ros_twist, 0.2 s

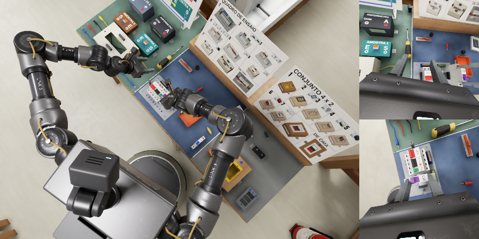R 492 129 1011, 15 48 -87, 95 -30 0, 44. L 564 286 1059, 64 -30 -71, -43 -90 0, 58. Base. Camera 218 -131 2184, 17 12 -98, 55 -83 0

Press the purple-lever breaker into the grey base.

right_twist: {linear: {x: -0.001, y: 0.021, z: -0.116}, angular: {x: -0.03, y: -0.02, z: 0.15}}
right_gripper: {position: 0.034}
left_twist: {linear: {x: 0.000, y: 0.000, z: 0.000}, angular: {x: 0.00, y: 0.00, z: 0.00}}
left_gripper: {position: 0.058}
cmd_vel: {linear: {x: 0.000, y: 0.000}, angular: {z: 0.00}}
